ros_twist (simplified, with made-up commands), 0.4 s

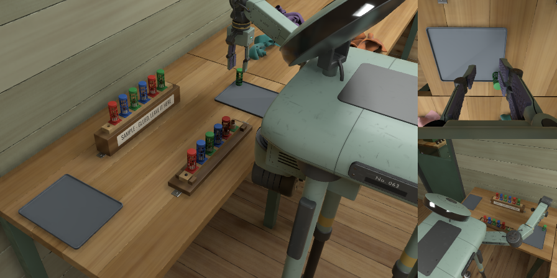R 604 -463 135, 0 1 -100, 100 0 0, 42. Base. Camera -26 730 882, 41 -65 -63, -84 -54 1

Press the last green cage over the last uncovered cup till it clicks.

twist: {linear: {x: 0.066, y: -0.154, z: -0.042}, angular: {x: 0.00, y: 0.00, z: 0.00}}
gripper: {position: 0.042}
cmd_vel: {linear: {x: 0.000, y: 0.000}, angular: {z: 0.000}}
